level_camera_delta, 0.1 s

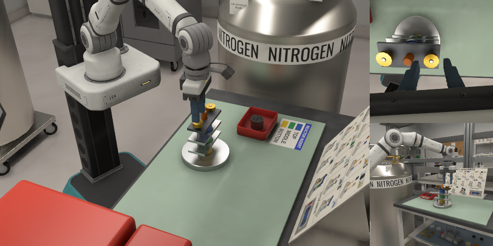R 3 703 1055, 0 100 0, -32 0 -95, 40. Base. Camera 900, -3 57 82, 100 5 0

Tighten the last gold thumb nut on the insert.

R510459497500500500540 B500500500
